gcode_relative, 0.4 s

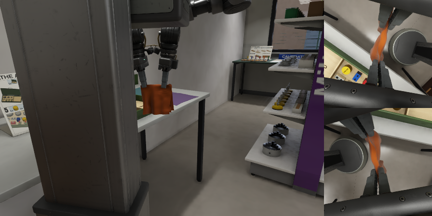R 431 -46 214, 5 15 -99, 100 -1 5, 6. L 429 44 214, 5 -15 -99, -100 1 -6, 4. Base. Camera -452 -226 391, 93 20 -30, 21 -98 -2

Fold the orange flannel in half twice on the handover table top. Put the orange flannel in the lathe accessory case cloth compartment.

T1 G91 G1 X0.2 Y0.5 Z-0.3 A0.0 B0.0 C0.0 S6.9
T2 G91 G1 X0.3 Y0.6 Z-0.3 A0.0 B0.0 C0.0 S1.3
M100 (base) 0.0 0.0 -11.3
